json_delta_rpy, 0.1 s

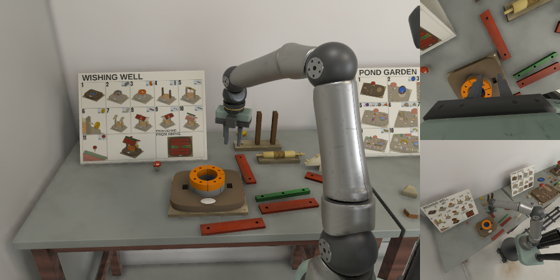R 445 -317 1071, 4 -6 -100, -98 -18 -2, 33. Camera 71 585 1611, 40 -78 -48, -89 -45 -1

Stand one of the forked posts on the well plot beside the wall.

{"arm": {"position": {"x": 0.0, "y": -23.7, "z": 6.0}, "rotation": {"roll": -1.1, "pitch": -0.3, "yaw": 1.5}}}
